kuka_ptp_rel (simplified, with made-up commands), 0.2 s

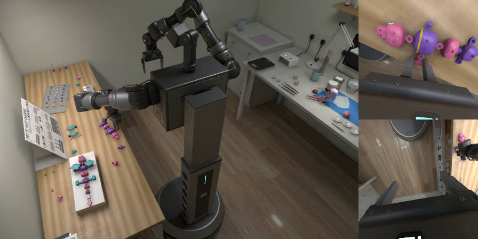R joints 141 -11 -129 99 -33 42 -156, 456 34 416, 0 0 -100, 0 100 0, 110. L joints 65 44 -98 89 -64 -18 59, 472 340 15, 0 0 -100, 96 27 0, 23. Torso joints 828. Base. Camera -896 548 1299, 65 -34 -68, -46 -89 0

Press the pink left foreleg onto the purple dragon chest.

R: PTP_REL {A1 0.01, A2 0.03, A3 0.01, A4 0.08, A5 0.01, A6 -0.06, A7 0.03}
L: PTP_REL {A1 0.30, A2 0.21, A3 0.18, A4 0.58, A5 -0.51, A6 0.01, A7 0.41}
L: GRIP(0.0)
